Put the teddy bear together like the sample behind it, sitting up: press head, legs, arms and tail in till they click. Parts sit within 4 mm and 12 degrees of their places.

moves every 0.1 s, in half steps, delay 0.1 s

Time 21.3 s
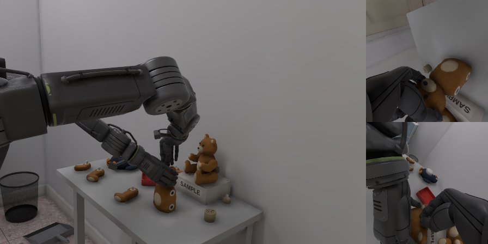C514 R491597502500600501463499593000t512534604i518541605m504539603r490542602l476544592e489522415 L491608502554543572438462569062t513497605i518424606m503421605r489426602l476426592e392549514

R501480496t507538474i497479488m501491495 L498496499
R500464497t507534476i496480488m501492495
R498456496t507529478 L497492497
R495462496t507527480
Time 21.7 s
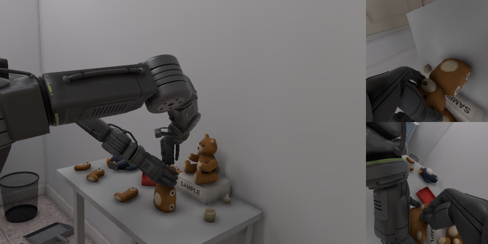C514 R492596502500600500462500593000t511544600i518539604m503539604r490542602l476544592e489520415 L491608502554544572438462569062t513497605i518424606m503421605r489426602l476426592e392549515

R497474497 L497492497
hold
hold
Rt505520487i497484492m500492496
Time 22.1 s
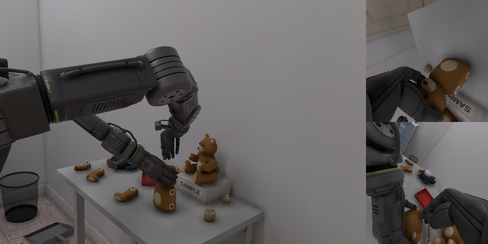C514 R491591502500600500462500593000t512546600i518539604m504540604r490542602l476544592e489517414 L491607502554543572438462569062t514497605i518424606m503421605r489426602l476426592e392548515

Rt503513491i499489495m500495497
Rt501506496i500493497m499497499
Rt499498499i501497499m498500501
R495496496t499493501i502501501m499502502 L497498497
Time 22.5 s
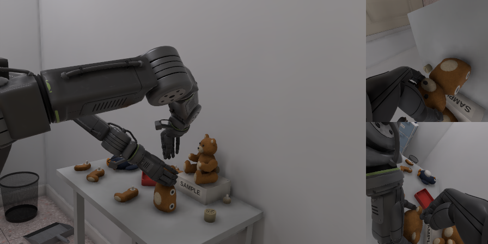C514 R491591502500600500462500593000t511544600i517540605m503539604r490542602l476544592e489517414 L491607502554543572438462569062t514497605i518424606m503421605r489426602l476426592e392548515

R491494495i500502501 L493498496
R484486492 L484496494502502501500
R476480491502500501500t498495500 L475496492
R473476486506500508500i501502500 L469496493
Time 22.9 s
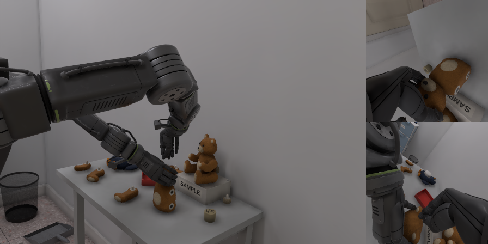C514 R490590501500600500462500593000t512541600i520540605m503539605r490542602l476544592e489516414 L490607501554543572438462569062t514497605i518424606m503421605r489426602l476426592e391548515

R473474476513500516500 L468500492t500460492i498521499m501515498r501506499l501500500
R481476466521500528500i501502501 L474502491502500501500t500481499i499509500m501507500r501503500
R491480454531500541500 L482504493t500501500i500499500m500499500r500499500l499500500
R502484444541506551500m500502501 L489504494l499499500
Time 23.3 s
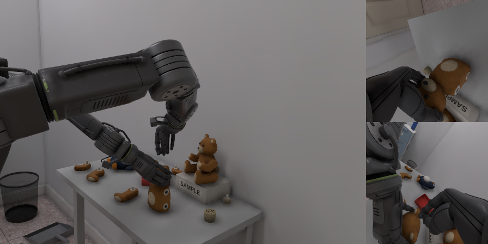C514 R486587499493600506463492592000t512541598i521541605m503539604r490542602l476544592e492514408 L486607500554543572439461569063t514497605i517423606m503421605r489426602l477426592e388549517

R511488436547512559500 L494504495t499501500i500499500m500498500r500498500l499498500
R516490430550520562500 Lt499501500i500498500m500498500r500497500l500497499
R516492427550526562500 Lt499503500i500497500m500496500r500496500l500497499
R517492426546534561500 Lt499510499i500491499m500491500r500490500l501493497
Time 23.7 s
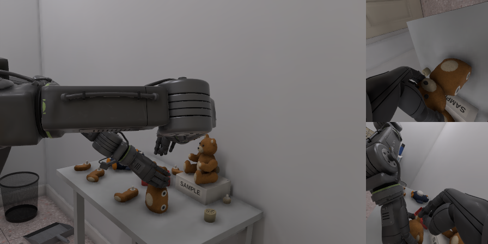C514 R486584491466590528474462589000t512540599i521542606m503539605r490542602l476544592e501530389 L484608500554543572439461569068t514500604i518421606m503419605r489424602l476424592e388549517

R514494426540540556500 Lt499516496i500486496m500487497r500488499l500487493
R513494428532546552500 L495496496t499516495i500490496r500489498
R512494429524548546500 L492494494t499506498i500496498m500497499r500493498l500494496
R509492432517548542500m500501500 L484488484t500499500
